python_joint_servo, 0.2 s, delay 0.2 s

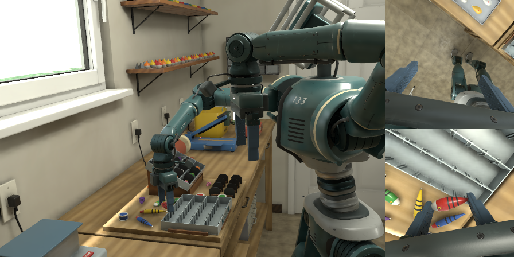R joints 95 30 -115 89 -85 67 36, 497 -146 78, 0 0 -100, -36 93 0, 61. L joints -5 127 31 121 -46 88 -137, 314 274 375, 0 0 -100, 0 -100 0, 110. Torso joints 490. Base. Camera 489 1078 603, -7 -97 -22, -100 9 -5
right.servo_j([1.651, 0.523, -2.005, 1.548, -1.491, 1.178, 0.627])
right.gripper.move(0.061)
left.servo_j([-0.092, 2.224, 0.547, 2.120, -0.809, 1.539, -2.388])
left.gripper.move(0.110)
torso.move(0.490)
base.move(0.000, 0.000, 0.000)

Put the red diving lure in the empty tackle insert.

right.servo_j([1.672, 0.491, -2.024, 1.723, -1.539, 1.160, 1.433])
right.gripper.move(0.051)
left.servo_j([-0.093, 2.223, 0.546, 2.122, -0.811, 1.537, -2.387])
torso.move(0.491)
